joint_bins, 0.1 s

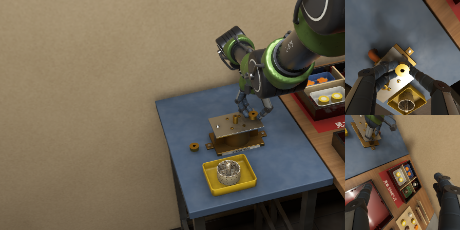R joints -26 19 100 20 -114 28, 583 69 311, 58 33 -75, 81 -11 58, 126, tips 0 -75 146, 12 74 147, -12 74 147. L joints 16 34 43 25 -106 41, 594 327 96, 2 2 -100, -54 -84 -3, 20, tips 0 21 144, 12 -17 146, -12 -16 146. Torso joints 833. Base. Camera -458 371 965, 76 15 -63, 10 -99 -11

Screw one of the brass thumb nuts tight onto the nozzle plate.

128 128 128 128 128 128 255 128 128 128 128 128 128 128 128 128 123 133 120 103 125 88 12 128 128 128 128 128 128 128 128 128 128 128 128 128
